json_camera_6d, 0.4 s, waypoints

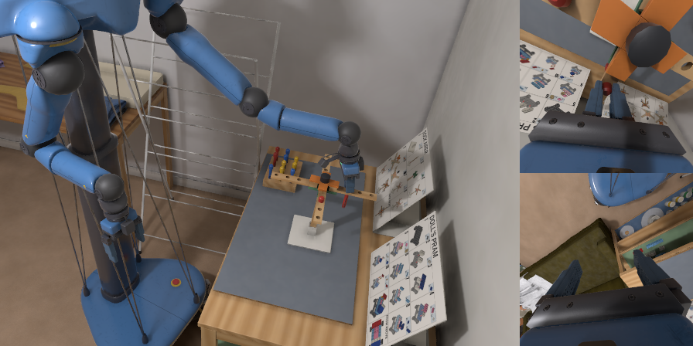R -400 223 1326, 4 83 56, 58 -48 66, 94. L 305 47 1501, 14 76 64, -4 -64 77, 18. Base. Camera 2004, 7 -78 -63
{"right": {"position": [-0.400, 0.223, 1.326], "rotation": [-0.812, -0.298, 0.502, 0.582, -0.477, 0.658], "gripper": 0.094}, "left": {"position": [0.305, 0.047, 1.501], "rotation": [-0.990, 0.127, 0.059, -0.036, -0.639, 0.769], "gripper": 0.018}, "base": [0.000, 0.000, 0.000]}

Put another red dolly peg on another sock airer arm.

{"right": {"position": [-0.398, 0.224, 1.327], "rotation": [-0.815, -0.305, 0.493, 0.579, -0.482, 0.658], "gripper": 0.094}, "left": {"position": [0.297, 0.043, 1.501], "rotation": [-0.988, 0.138, 0.065, -0.037, -0.631, 0.775], "gripper": 0.030}, "base": [0.000, 0.000, 0.001]}
